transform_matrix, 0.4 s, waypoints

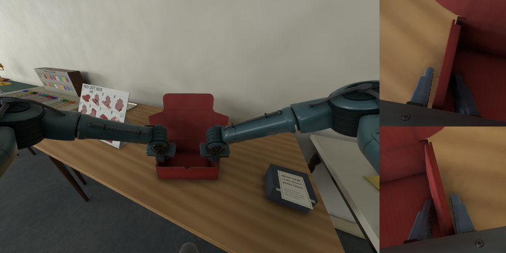R 541 -111 811, 46 -12 -88, -7 -99 10, 26. L 553 122 803, 45 9 -89, 1 -99 -10, 29. Base. Camera 117 0 1243, 85 -1 -53, -1 -100 0
right matrix: 0.886 -0.066 0.459 0.541 -0.010 -0.992 -0.122 -0.111 0.464 0.103 -0.880 0.811; gripper: 0.026
left matrix: 0.893 0.010 0.450 0.553 -0.036 -0.995 0.093 0.122 0.449 -0.099 -0.888 0.803; gripper: 0.029
base: 0.000 0.000 0.000

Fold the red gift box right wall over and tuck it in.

right matrix: 0.889 -0.066 0.454 0.544 -0.007 -0.992 -0.129 -0.117 0.459 0.112 -0.882 0.806; gripper: 0.023
left matrix: 0.887 0.023 0.460 0.553 -0.027 -0.994 0.102 0.122 0.460 -0.103 -0.882 0.796
